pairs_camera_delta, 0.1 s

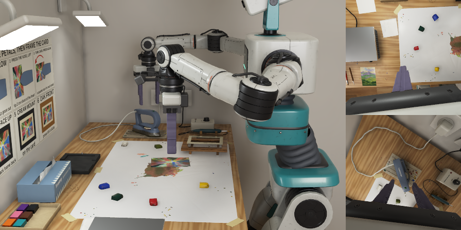R -107 -61 2119, 0 97 24, 96 -7 29, 64. L -3 95 1306, 1 97 24, -3 -24 97, 0. Base. Camera 617, -1 -97 -24

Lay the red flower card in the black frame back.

R: position x=-1 y=+4 z=-10 rotation rx=+0.2 ry=-0.3 rz=-0.8 grip=-3 | L: position x=+0 y=+0 z=+0 | base forward=+0 left=+0 turn_left=+0.0
